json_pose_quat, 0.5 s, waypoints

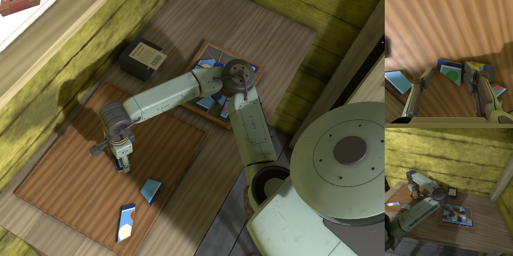R 652 170 43, 0 0 -100, 97 -23 0, 67. Base. Camera 172 477 1267, 29 -39 -87, -70 -71 9
{"arm": {"position": [0.652, 0.170, 0.043], "rotation": [0.002, -0.784, -0.620, 0.000], "gripper": 0.067}, "base": [0.000, 0.000, 0.000]}

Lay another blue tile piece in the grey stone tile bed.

{"arm": {"position": [0.652, 0.169, 0.030]}}
